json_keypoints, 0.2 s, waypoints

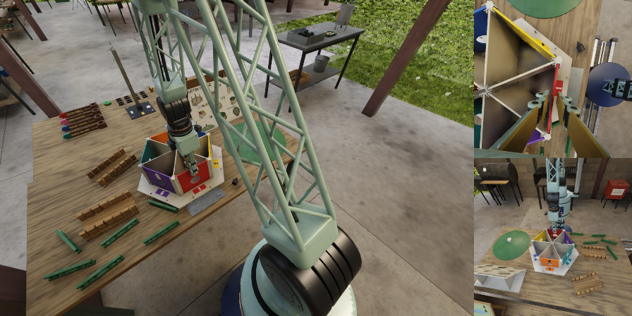R 596 7 175, 1 0 -100, -100 0 -1, 21. Base. Camera 43 162 848, 53 -40 -74, -61 -80 0
{"arm": {"points": [594.7, 6.4, 295.2, 616.1, 6.6, 175.3, 575.0, 6.7, 175.0]}, "base": [0.0, 0.0, 0.000]}

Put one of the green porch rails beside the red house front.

{"arm": {"points": [594.6, 7.2, 309.3, 617.0, 7.3, 189.4, 574.0, 7.4, 189.1]}, "base": [0.0, 0.2, 0.000]}
